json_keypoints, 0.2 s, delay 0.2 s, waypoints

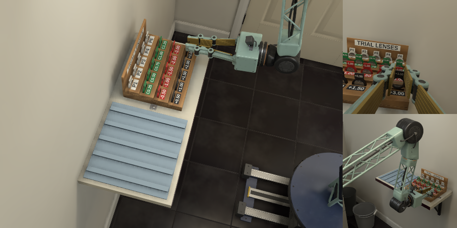R 859 -152 72, 99 -1 -14, -1 -100 0, 22. Base. Camera 784 750 1146, 7 -48 -87, -97 -24 6
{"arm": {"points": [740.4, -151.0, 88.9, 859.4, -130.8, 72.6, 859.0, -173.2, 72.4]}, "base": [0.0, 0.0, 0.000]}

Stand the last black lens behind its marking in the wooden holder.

{"arm": {"points": [740.5, -150.9, 69.7, 859.6, -135.6, 53.3, 859.3, -168.3, 53.2]}, "base": [0.3, 0.1, 0.000]}
